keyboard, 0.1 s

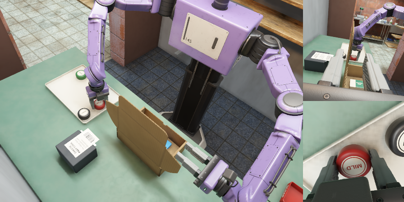R -171 864 669, 0 100 0, -89 0 -45, 57. L 161 594 296, -74 0 67, 67 0 74, 35. Base. Camera 886, 8 77 63, 99 -10 0

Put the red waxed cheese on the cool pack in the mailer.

R> d1 r13 s1 x3
